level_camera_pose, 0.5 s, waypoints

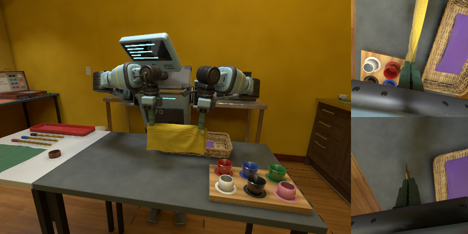R -100 236 735, 0 100 0, 17 0 98, 2. L 109 236 700, -9 100 1, 18 1 98, 2. Base. Camera 435, 0 27 96, 100 -1 0
R475559434500600500517500598002 L527559425491600501518501598002 B500500500

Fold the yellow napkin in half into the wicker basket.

R494555459499600501518499598000 L546555451483599504519500598000
